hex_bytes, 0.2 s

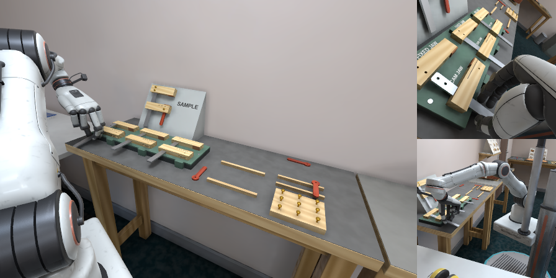R -457 356 760, 2 100 -1, 89 -2 -45, 23, tips 20 44 176, 33 88 178, 9 89 178, -14 61 79, -31 60 72. Base. Camera 392, 3 42 91, 100 -6 0

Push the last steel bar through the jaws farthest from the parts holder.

7BD7FE7FB80D7FC7F1D018008008008008008008008008008027EF8127F97F480C800800800
